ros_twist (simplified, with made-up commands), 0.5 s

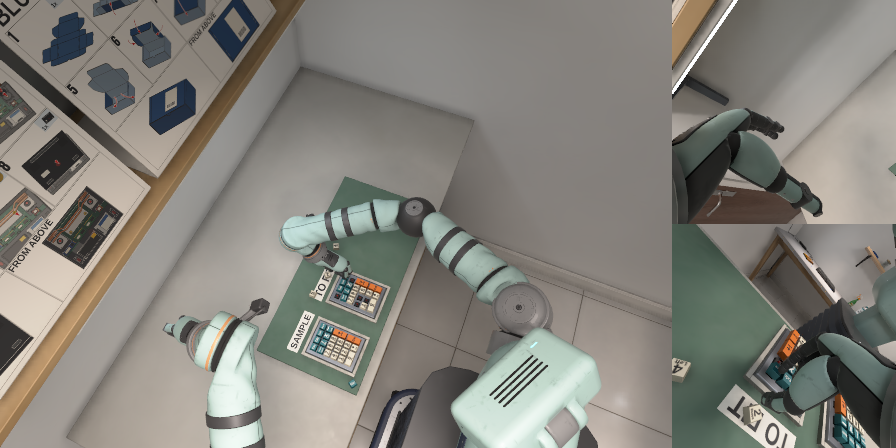R 478 -273 900, -2 0 -100, -100 1 2, 18, tips 13 18 105, 13 60 104, 6 37 62. L 566 72 1302, 0 0 -100, -100 0 0, 81, tips 13 10 103, 18 -89 104, 3 -90 105. Base. Camera 262 160 2113, 20 -41 -89, -92 -40 -3

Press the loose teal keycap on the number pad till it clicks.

right_twist: {linear: {x: 0.010, y: 0.001, z: 0.042}, angular: {x: 0.00, y: -0.05, z: -0.23}}
right_gripper: {position: 0.019}
right_thumb: {thumb_x: 0.000, thumb_y: 0.000, thumb_z: 0.000}
right_index: {index_x: 0.000, index_y: -0.001, index_z: 0.001}
right_middle: {middle_x: 0.000, middle_y: 0.000, middle_z: 0.000}
left_twist: {linear: {x: 0.002, y: -0.002, z: -0.001}, angular: {x: 0.00, y: 0.00, z: 0.00}}
left_gripper: {position: 0.081}
left_thumb: {thumb_x: 0.000, thumb_y: 0.000, thumb_z: 0.000}
left_index: {index_x: 0.000, index_y: 0.000, index_z: 0.000}
left_middle: {middle_x: 0.000, middle_y: 0.000, middle_z: 0.000}
cmd_vel: {linear: {x: 0.000, y: 0.000}, angular: {z: 0.000}}
